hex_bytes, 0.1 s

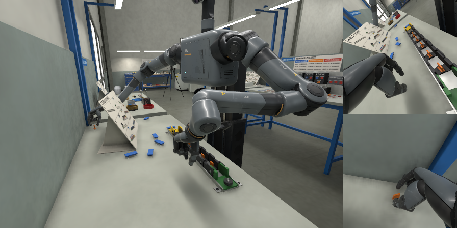R -556 372 1123, 4 90 -43, -99 -1 -11, 15, tips 17 25 124, 25 68 125, 6 44 75, -13 41 67. L 49 324 542, -3 100 3, 49 4 -87, 12, tips 17 -26 123, 25 -66 125, 6 -44 75, -13 -40 67. Base. Camera 410, -1 27 96, 100 3 0

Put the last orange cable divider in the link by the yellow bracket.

7F480181C800800800D78800800800800800800800800800800800800800800800800800800DF4800800800800800800800800800800800800800800800
